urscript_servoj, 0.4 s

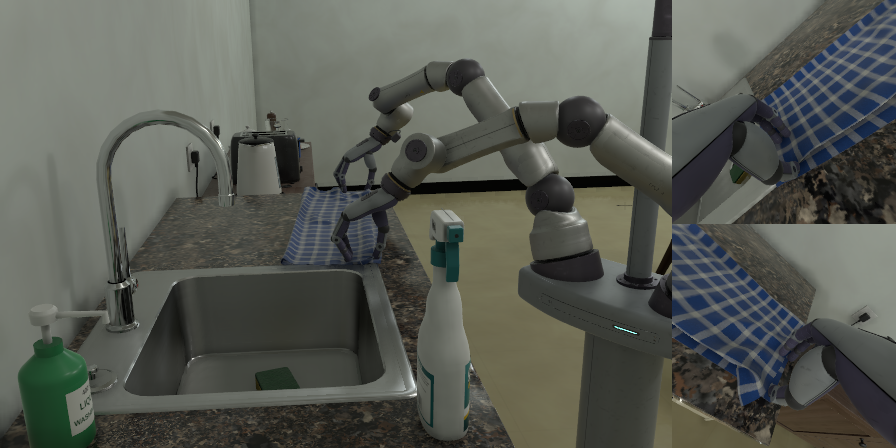R joints 80 18 74 34 46 -70, 158 -787 927, 0 -3 -100, 86 -51 2, 54, tips 17 23 136, 26 93 139, 5 94 139, -16 95 135. L joints -52 63 67 -33 30 31, 515 -304 928, 1 -4 -100, -74 67 -3, 40, tips 16 -23 137, 25 -80 138, 6 -79 138, -14 -80 133. Camera 1336 766 1387, -55 -78 -28, -81 58 -3
servoj([1.3891, 0.3186, 1.2934, 0.5990, 0.8049, -1.2255]) # right
rq_move(125) # right
set_thumb([0.017, 0.023, 0.136]) # right
set_index([0.026, 0.093, 0.139]) # right
set_middle([0.005, 0.094, 0.139]) # right
set_ring([-0.016, 0.095, 0.135]) # right
servoj([-0.9060, 1.1019, 1.1672, -0.5686, 0.5290, 0.5437]) # left
rq_move(157) # left
set_thumb([0.016, -0.023, 0.137]) # left
set_index([0.025, -0.080, 0.138]) # left
set_middle([0.006, -0.079, 0.138]) # left
set_ring([-0.014, -0.080, 0.133]) # left

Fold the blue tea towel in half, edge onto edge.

servoj([1.3911, 0.3224, 1.2968, 0.6088, 0.8010, -1.2357]) # right
rq_move(94) # right
set_thumb([0.016, 0.023, 0.137]) # right
set_index([0.027, 0.101, 0.139]) # right
set_middle([0.005, 0.111, 0.138]) # right
set_ring([-0.017, 0.111, 0.134]) # right
servoj([-0.9040, 1.1080, 1.1654, -0.5607, 0.5319, 0.5378]) # left
rq_move(151) # left
set_thumb([0.017, -0.022, 0.137]) # left
set_middle([0.005, -0.082, 0.139]) # left
set_ring([-0.015, -0.081, 0.134]) # left
